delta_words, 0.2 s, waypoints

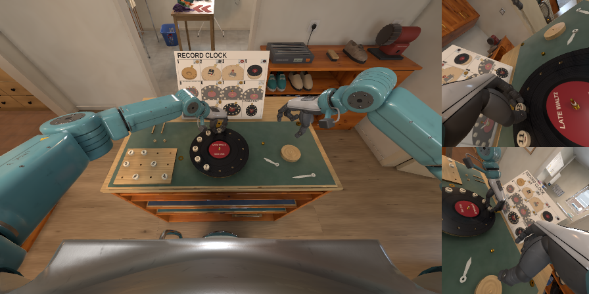R 234 375 351, 0 100 0, -51 -1 86, 47, tips 15 5 124, 15 89 124, 6 43 74. L -7 498 449, 4 100 4, -82 6 -57, 16, tips 16 -30 124, 25 -58 126, 6 -63 125. Base. Head 0 55. Camera 551, 0 82 57, 100 0 0

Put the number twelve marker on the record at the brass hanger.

R right 0 close 1t500500500i500500500m500500500 L down 1 tipaway 0 close 15t501498500i499502500m500500499 E499500
